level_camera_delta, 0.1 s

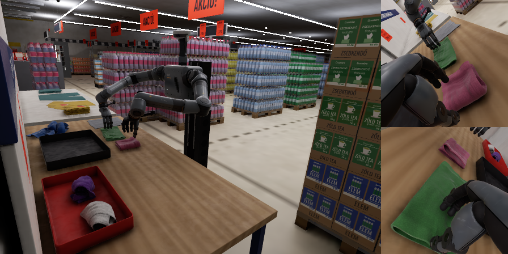R -587 493 1580, 1 100 0, 50 0 -86, 50, tips 17 13 124, 27 80 125, 6 80 125, -16 80 121. L -320 418 1222, -9 99 14, 58 17 -79, 55, tips 17 -11 123, 27 -82 125, 6 -83 125, -16 -83 121. Base. Camera 537, 1 29 96, 100 -4 0

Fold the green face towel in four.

R501507499500500500499t500500500i500500500m500500500r500501500 L500500500t500500500i500501500m500500500r500500500
